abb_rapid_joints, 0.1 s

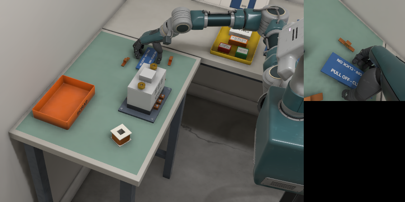R joints 72 89 -75 105 72 -53 29, 506 -435 14, 2 1 -100, 99 -12 2, 67, tips 15 5 124, 21 85 125, 4 89 125, -13 86 122, -27 87 109. Torso joints 526. Base. Camera 294 740 977, 11 -70 -71, -97 -22 7
MoveAbsJ [72.3,89.4,-75.0,105.5,71.9,-52.8,29.0], vmax, fine, tool0;
g_MoveTo 67.3;
Set_thumb [15.0,4.7,124.3];
Set_index [20.7,85.5,125.5];
Set_middle [3.9,88.6,125.3];
Set_ring [-12.5,86.0,121.9];
Set_little [-26.9,86.7,109.3];
Set_torso [526.1];
Set_base [0.0,0.0,0.0];

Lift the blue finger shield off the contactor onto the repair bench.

MoveAbsJ [72.3,89.5,-75.0,105.6,71.9,-52.7,29.0], vmax, fine, tool0;
g_MoveTo 67.6;
Set_thumb [15.1,4.0,124.2];
Set_index [20.6,85.9,125.5];
Set_middle [3.8,86.2,125.3];
Set_ring [-12.5,85.4,121.9];
Set_little [-27.6,88.8,109.4];
Set_base [0.0,-0.1,0.0];
